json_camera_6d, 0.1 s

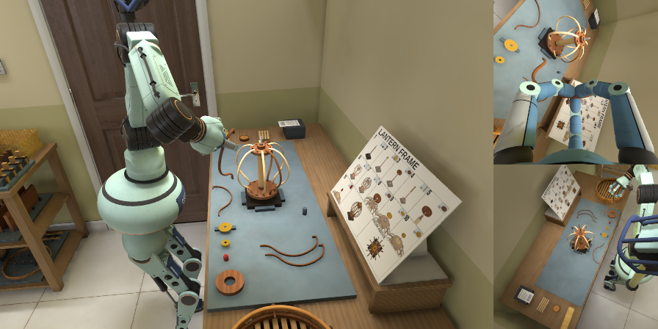R -60 -62 900, 39 11 92, 77 -59 -25, 4, tips 0 -9 131, 7 2 131, -13 7 132. Base. Camera 851, -5 -85 -52
{"arm": {"position": [-0.060, -0.062, 0.900], "rotation": [-0.512, -0.800, 0.314, 0.767, -0.590, -0.253], "gripper": 0.004, "thumb": [0.000, -0.009, 0.131], "index": [0.007, 0.002, 0.131], "middle": [-0.013, 0.007, 0.132]}, "base": [0.000, 0.000, 0.000]}

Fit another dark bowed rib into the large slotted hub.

{"arm": {"position": [-0.038, -0.100, 0.916], "rotation": [-0.685, -0.650, 0.329, 0.677, -0.735, -0.041], "gripper": 0.000, "thumb": [0.000, -0.006, 0.129], "index": [0.000, 0.004, 0.128], "middle": [-0.002, 0.000, 0.124]}, "base": [0.000, 0.000, 0.000]}
